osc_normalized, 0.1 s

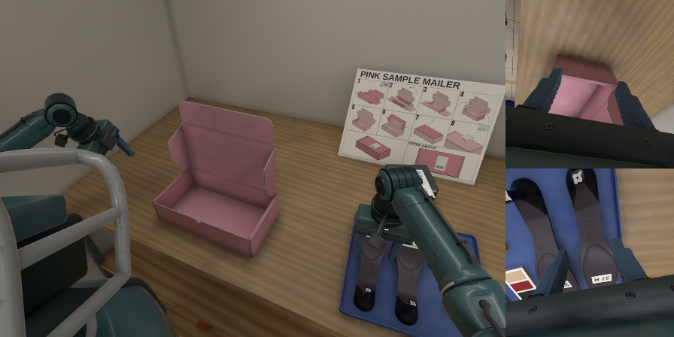R 492 -325 91, -1 0 -100, -12 99 0, 56. L 425 348 185, 31 -18 -93, 94 20 27, 70. Base. Camera 22 -297 695, 66 38 -64, 45 -89 -6

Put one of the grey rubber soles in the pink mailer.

[-0.005, 0.004, -0.091, 0.000, 0.000, 0.000, -0.02, 0.000, 0.000, 0.000, 0.000, 0.000, 0.000, -0.27, 0.000, 0.000, 0.000]
